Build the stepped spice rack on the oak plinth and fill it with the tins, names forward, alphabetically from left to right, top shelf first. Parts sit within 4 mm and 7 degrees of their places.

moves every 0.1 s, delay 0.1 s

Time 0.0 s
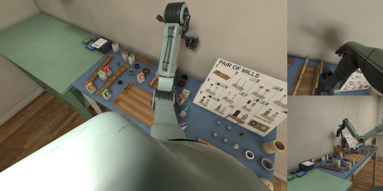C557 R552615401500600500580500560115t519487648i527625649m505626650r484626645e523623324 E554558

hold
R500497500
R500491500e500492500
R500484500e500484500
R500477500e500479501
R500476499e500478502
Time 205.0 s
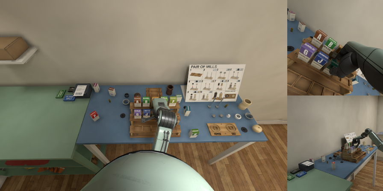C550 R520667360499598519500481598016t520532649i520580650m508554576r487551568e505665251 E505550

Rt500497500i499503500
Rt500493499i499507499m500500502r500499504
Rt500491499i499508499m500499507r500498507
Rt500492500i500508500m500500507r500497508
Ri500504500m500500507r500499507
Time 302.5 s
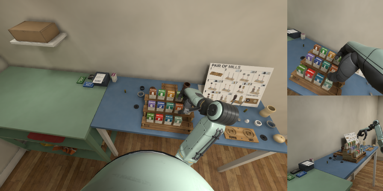C550 R549633350475595521509481598041t520514648i519597650m508552589r487548580e530657275 E505550

B509500553
B509500550
B508500543
B506500533
R501500500 B503500520
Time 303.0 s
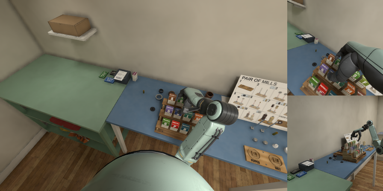C550 R549633350475595521509481598041t520514648i519597650m508552589r487548580e531657274 E505550

B503500507
R502499498 B512500500
B526500498
B538500498
B543500499
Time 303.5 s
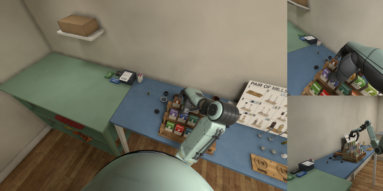C549 R549632351475594522509480598041t520514648i519597650m508552589r487548580e532657277 E505550

B541500499
B532500500
B518500500
hold
hold
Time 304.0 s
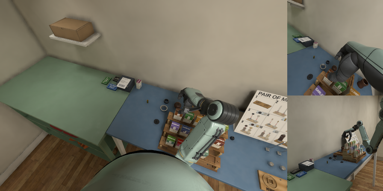C550 R549633350475595520509481598041t520514648i519597650m508552589r487548580e532657273 E505550

hold
hold
hold
hold
hold
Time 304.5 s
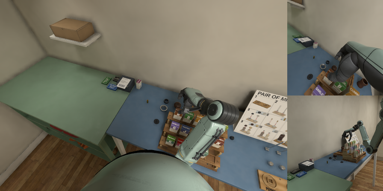C550 R549633350475595521509481598041t520514648i519597650m508552589r487548580e532657274 E505550

hold
E491500
E468500
E437500
E416500
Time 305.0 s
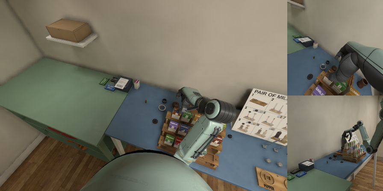C550 R540633353474595519502481598041t520514648i519597650m508552589r487548580e528657276 E500550

E414500
E436500
hold
hold
hold
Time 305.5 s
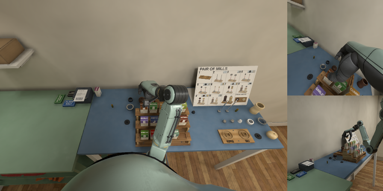C550 R496633359469595509467481593041t520514648i519597650m508552589r487548580e512657283 E480550

hold
hold
hold
R498500501
R489500506500502498500
R479502513499505497500
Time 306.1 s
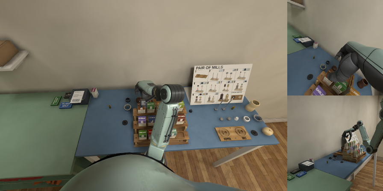C550 R493633360470595509468481593041t520514648i519597650m508552589r487548580e510657284 E479550

R468507519499506496500
R460511524499507495500
R458514525499507495500
R458515525500506496500
R459515526500505497500
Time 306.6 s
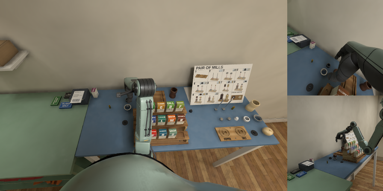C550 R473639373479597509478486596041t520514648i519597650m508552589r487548580e497656287 E479550

R459515526500504497500
R459515526500504497500
R459515526500505497500
R459515527500505497500
R459516527500504497500
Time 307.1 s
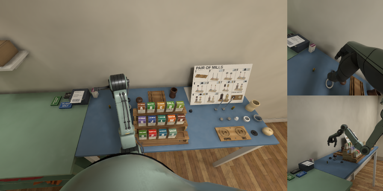C550 R450648387486599508485490598041t520514648i519597650m508552589r487548580e485653292 E479550

R459515527500504498500
R459515527500504498500
R459516527500504497500
R459516526500504497500
R460516526500505498500
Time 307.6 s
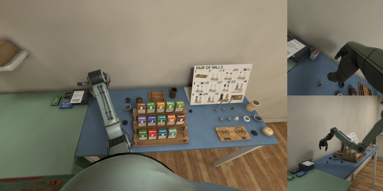C550 R428657401492599507492492599041t520514648i519597650m508552589r487548580e471645300 E479550

R460516527500505498500
R463515525500504497500
R467515522500504497500
R471515520500505498500
R475516518500504498500
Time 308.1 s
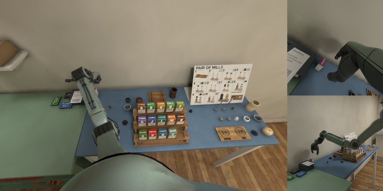C550 R408665414498600505500495600041t520514648i519597650m508552589r487548580e458631310 E479550

R479517516500503498500
R487518510
R496518504
R500512500
hold
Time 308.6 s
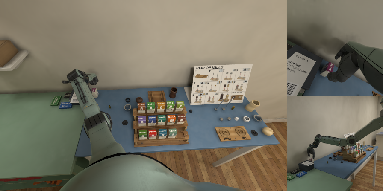C550 R402674418500600505503495600041t520514648i519597650m508552589r487548580e453624313 E479550

hold
hold
hold
R501508500t500504500i500497500
R501516500t500507500i500493500
R500519500t500510500i500490500
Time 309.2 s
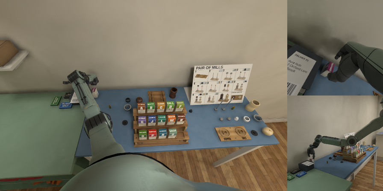C550 R402676418500600505503495600040t520515648i519597650m508552589r487548580e453625313 E479550

R500517501t500506500i500494500
R500511500t500508500i501492499m500500499r500500499
R500505500t500498500i500498500m500501500r500501500
R500502500t500501500i500497500r500500501
Rt501510498i501489498m500500499r500500499
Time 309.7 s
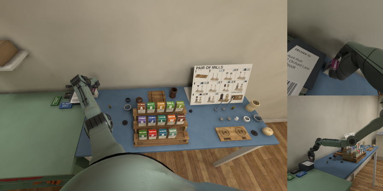C550 R402683418500600506503494600026t520525649i520587650m508552589r487548579e453625313 E479550

R500500500t501525495i503475494m500500496r500500496
Rt503534490i505467489
Rt502530492i504471491m500500496r500500496
Rt502528493i504473492m500500496r500500497
R500499500t502525494i504476493m500500496r500500497
